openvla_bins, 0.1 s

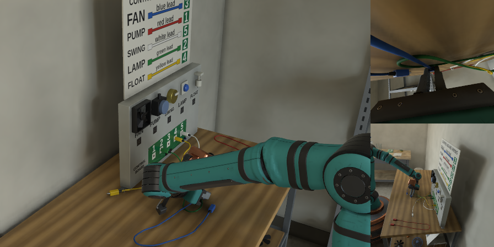R 57 215 1323, 58 28 76, -68 -35 64, 12. Base. Camera 778, 4 -90 -43

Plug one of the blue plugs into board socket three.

128 126 127 127 127 128 0 128 128 128
